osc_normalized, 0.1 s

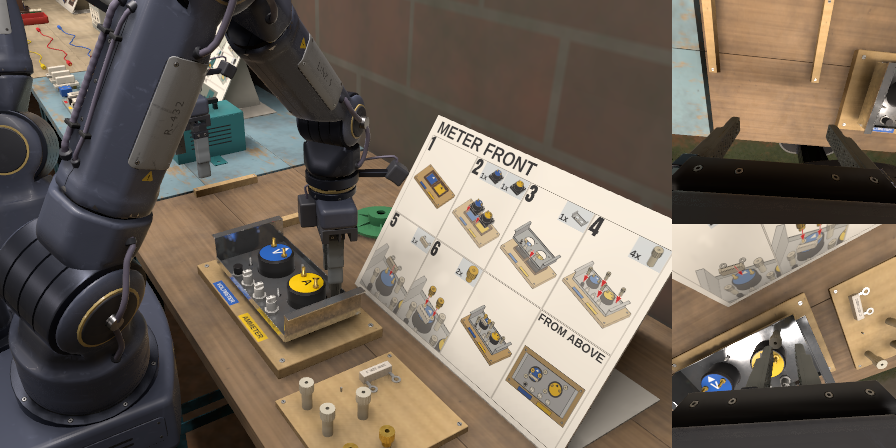R 403 -132 103, 0 0 -100, -36 -93 0, 27. L 335 238 151, 0 0 -100, 1 -100 0, 110. Base. Camera 15 -777 595, 45 74 -49, 85 -52 0

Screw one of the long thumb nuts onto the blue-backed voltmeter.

[-0.085, -0.094, 0.004, 0.001, -0.001, 0.271, 0.44, 0.000, 0.000, 0.000, 0.000, 0.000, 0.000, -1.00, 0.000, 0.000, 0.000]
